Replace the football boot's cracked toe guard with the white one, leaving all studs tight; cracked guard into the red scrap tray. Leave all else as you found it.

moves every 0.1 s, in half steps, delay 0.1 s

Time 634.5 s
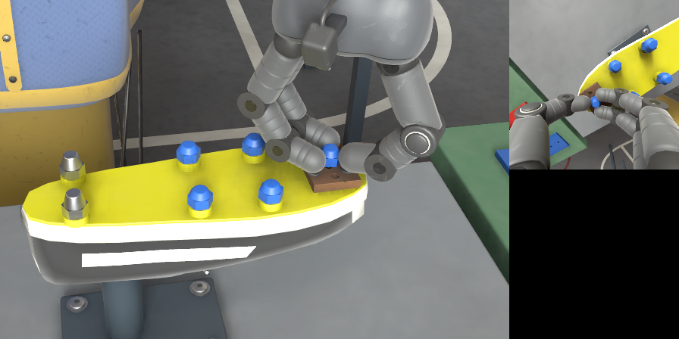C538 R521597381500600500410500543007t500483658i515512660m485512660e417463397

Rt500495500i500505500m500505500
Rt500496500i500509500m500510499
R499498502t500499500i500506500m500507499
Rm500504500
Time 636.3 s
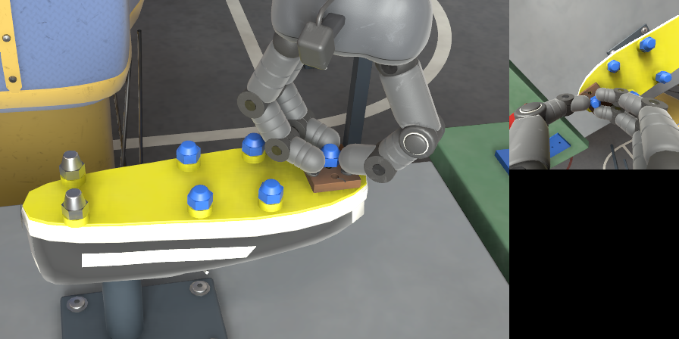C538 R520597381500600500411500545006t500482658i515511660m485511661e417463397

Rt500504498i500497498
Rt500501499i500500499m500500499
Rt500497500i500506500m500505500
Rt500494501i500509501m500509500
R499498502t500494501i500509501m500509500
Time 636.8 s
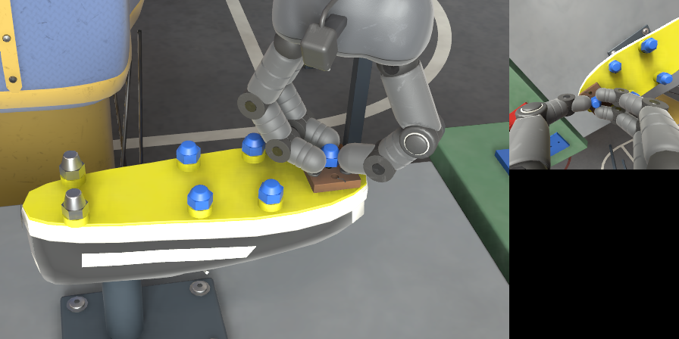C538 R521597381500600500410500544009t500483658i515514660m485514660e417463397

hold
Ri500502500m500502500
hold
hold
hold
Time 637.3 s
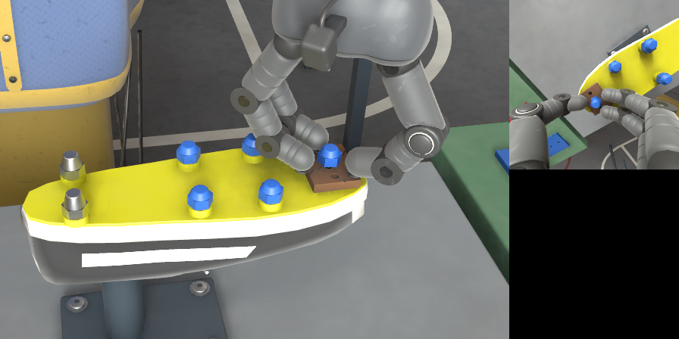C538 R521597380500600500410500544021t500477659i515521661m485521660e417463397

hold
R500498503500502500500t500506500i500495500m500496500
Ri500494500m500495500
R500498503500502500500t500506500m500495500
Rt500504500i500494500m500495500
Rt500503500i500494500m500495500
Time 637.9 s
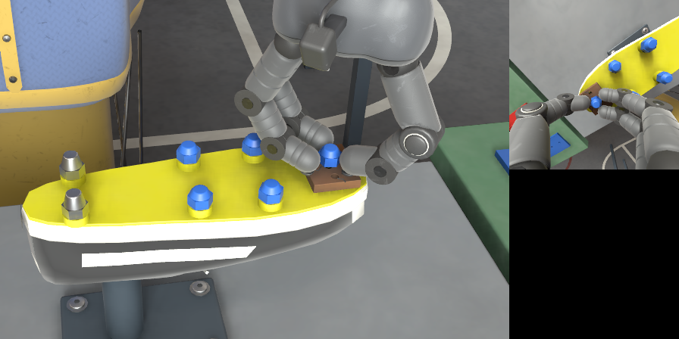C538 R521597381500600500411500545011t500483659i515516661m485517660e417463397

Rt500498500i500494500m500495500
Ri500499499m500495499
R499498502m500494499
Rt500502499i500498499m500499499
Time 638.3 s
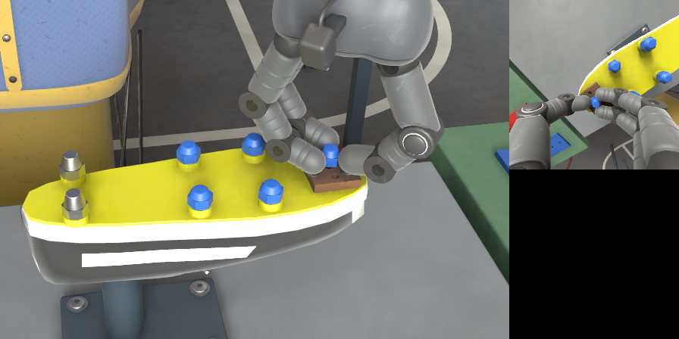C538 R520597381500600500411500545006t500483659i515511661m485512661e417463397

R502498501500498500500t500504498i500496498m500498498
Rt500506497i500495498m500497498
R502498501500498500500t500504498i500496498m500497498
Rt500501500i500499500m500499500
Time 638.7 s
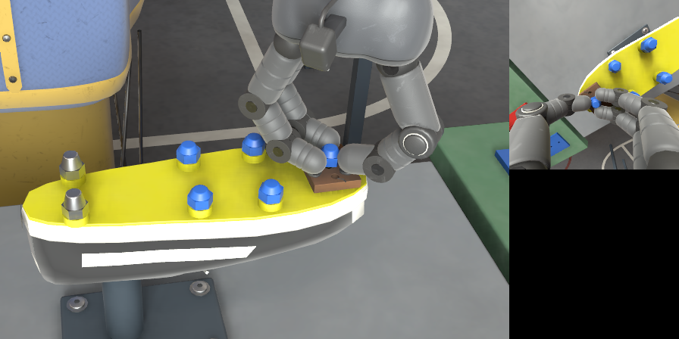C538 R521597381500600500410500544004t500485658i515510660m485511660e417463397

R499496502t500497500i500502500m500501500
Rt500496500i500503500m500502500
Rt500495500i500504500m500504500
Rt500495500i500505500m500505500
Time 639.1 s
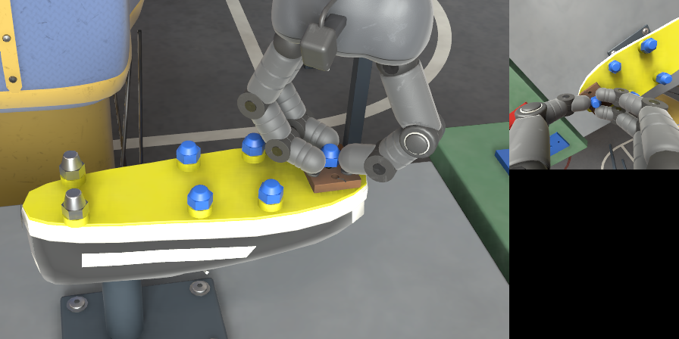C538 R521597381500600500410500544007t500482658i515512660m485512660e417463397

Ri500508500m500509500
Rm500507500
Ri500504500m500504500
hold
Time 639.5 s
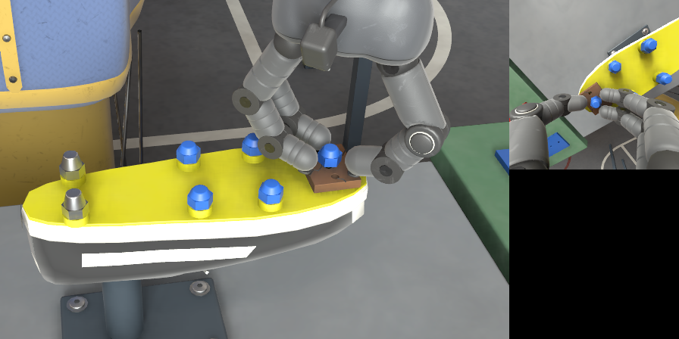C538 R521597380500600500410500544020t500478658i515520660m485521660e417463397

Rm500499500
R500498503
hold
R500498503498502499500t500505501i500495500m500496500
Rm500495500
R500498503500502500500t500505500i500495500m500495500
Rt500504500i500495500m500495500
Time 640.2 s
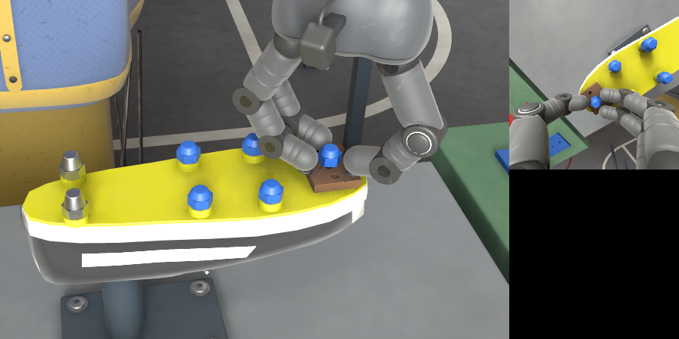C538 R521597381500600500410500544015t500481659i515517660m485518660e417463397

Rt500504500i500495500m500495500
Ri500495500m500495500
Rt500499500i500499500m500494500
Rt500499499m500494499
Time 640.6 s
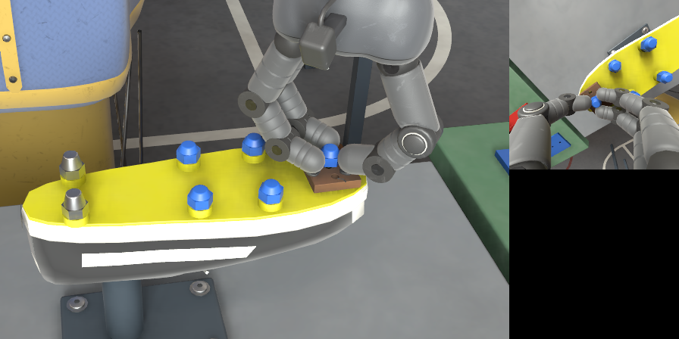C538 R521597381500600500411500545005t500484659i515512661m485512661e417463396

Rt500502499i500498499m500499499
R499500502500498500500t500505498i500496498m500499498
Rt500505498
R499498502500498500500t500503499i500498499
R499498502500498500500t500500499i500499500m500499500
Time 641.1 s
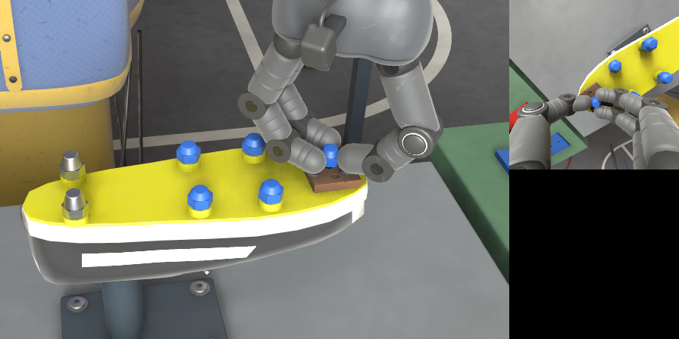C538 R521597381500600500410500544004t500485659i515511660m485511660e417463396

Rt500498500i500501500m500501500
Rt500497500i500503500m500502500
Rt500496500i500505500m500504500
Rt500495500i500506500m500505500
Ri500507500m500510500
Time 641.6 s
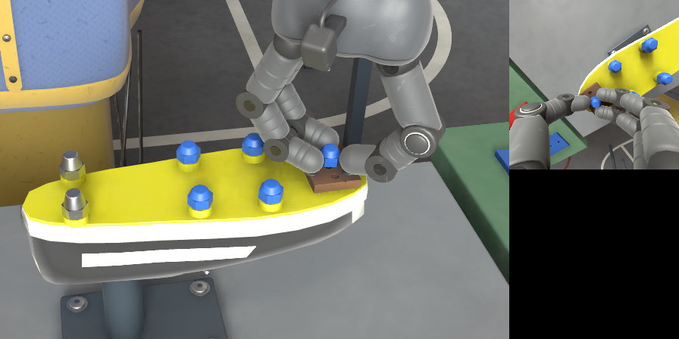C538 R521597381500600500410500543011t500481659i515515660m485514660e417463396

Rm500507500
Rm500504500
hold
hold
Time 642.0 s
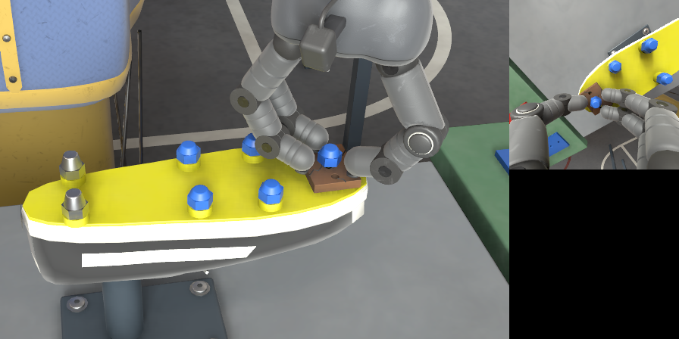C538 R521597381500600500410500543020t500478659i515521660m485521660e417463396

R500496503500502500500
R500496503500504500500t500506500i500495500m500495500
hold
Rt500505500i500495500m500495500
Rt500504500i500494500m500495500
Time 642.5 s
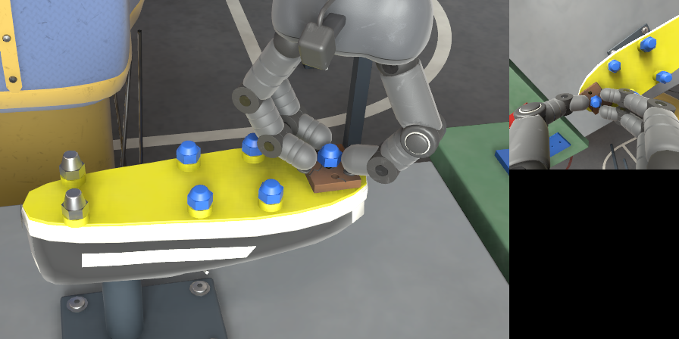C538 R521597381500600500411500545012t500483659i515517660m485517660e417464396

Ri500495500m500495500
Rt500498500i500494500m500495500
Ri500499499m500494499
Ri500500499m500494499
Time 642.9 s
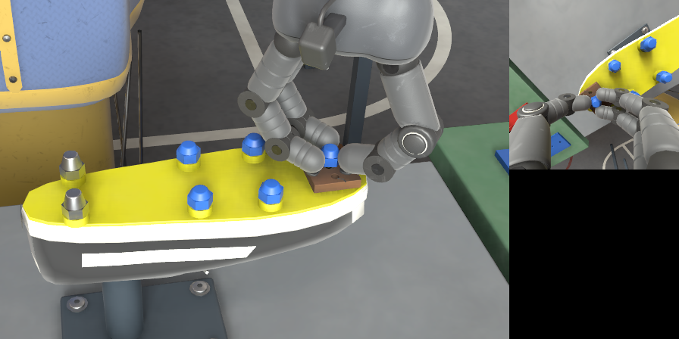C538 R521597381500600500411500545006t500483659i515512661m485511661e417463396

Rt500502499i500498499m500499499
R502498501500498500500t500504498i500496498m500499498
Rt500505498m500498498
R502498501500498500500t500503499i500498499m500498499
Rt500499500i500499500m500499500
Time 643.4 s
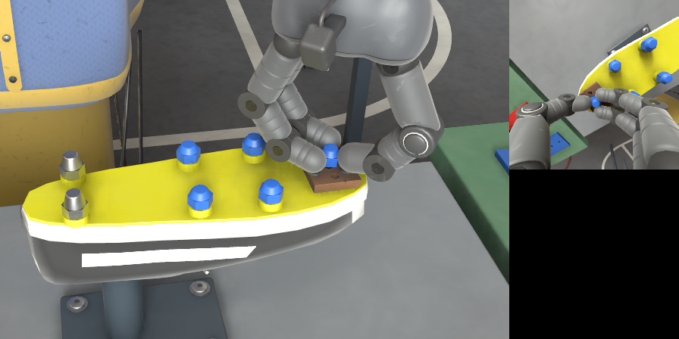C538 R521597381500600500410500544004t500485658i515511660m485511660e417464396

Rt500498500i500501500m500501500
Rt500496500i500503500m500502500
Rt500496500i500504500m500503500
Rt500495500i500505500m500504500
Rt500496500i500508500m500510500
